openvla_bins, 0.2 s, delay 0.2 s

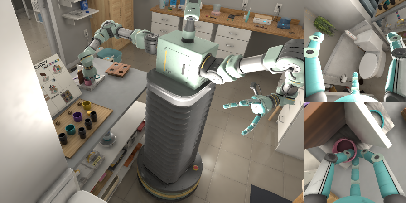R -425 -149 1490, -10 50 86, 99 10 6, 3, tips 0 -11 147, 8 4 146, -7 4 146. L 355 52 881, -94 32 -14, -26 -37 89, 142, tips 0 82 147, 71 -41 147, -71 -41 147. Base. Camera 897, 5 -78 -63

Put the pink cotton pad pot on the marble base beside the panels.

128 117 118 127 128 127 35 128 125 128 132 130 128 124 130 128 128 128 128 128 128 128 255 128 128 128 128 128 128 128 128 128 128 128 128
